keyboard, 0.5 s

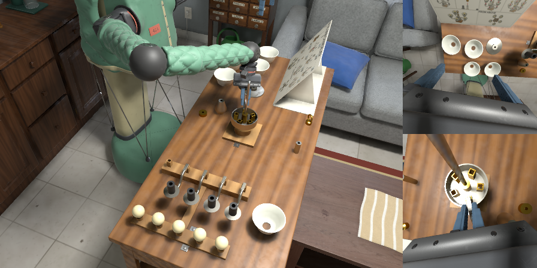R 196 978 1141, -3 90 -44, -100 0 7, 11. L 306 747 1536, 0 100 0, -52 0 -85, 110. Camera 1101, 1 72 70, 100 -1 0

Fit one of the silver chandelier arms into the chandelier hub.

R> d1 f1 z21
